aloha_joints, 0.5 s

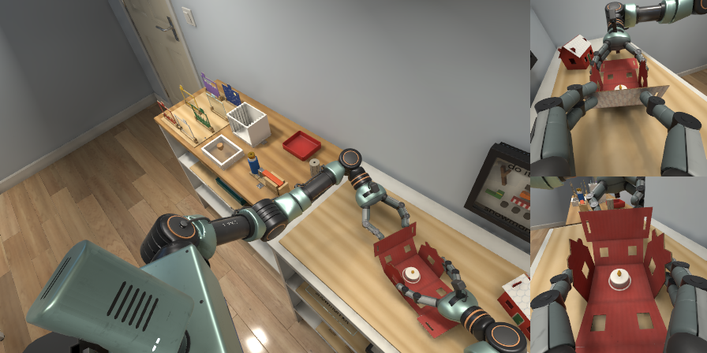R joints 41 -6 50 63 -87 2, 617 39 74, -1 93 -38, 100 1 0, 123, tips 0 -71 146, 12 69 147, -12 69 147. L joints 42 17 54 82 -101 -6, 615 178 119, 2 -93 -37, -99 3 -14, 60, tips 0 39 146, 12 -38 146, -12 -38 147. Torso joints 679. Base. Camera 221 -210 982, 13 66 -74, 91 -38 -18
[0.729, 0.301, 0.936, 1.434, -1.755, -0.107, 0.47, 0.000, 0.039, 0.146, 0.012, -0.038, 0.146, -0.012, -0.038, 0.147, 0.714, -0.109, 0.875, 1.102, -1.524, 0.042, 0.98, 0.000, -0.071, 0.146, 0.012, 0.069, 0.147, -0.012, 0.069, 0.147, 0.679, 0.000, 0.000, 0.000]

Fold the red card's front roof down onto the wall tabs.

[0.691, 0.185, 1.026, 1.401, -1.689, -0.035, 0.48, 0.000, 0.039, 0.146, 0.012, -0.038, 0.147, -0.012, -0.038, 0.147, 0.713, -0.110, 0.878, 1.101, -1.525, 0.044, 0.97, 0.000, -0.070, 0.146, 0.012, 0.069, 0.147, -0.012, 0.069, 0.147, 0.679, 0.000, 0.000, 0.000]
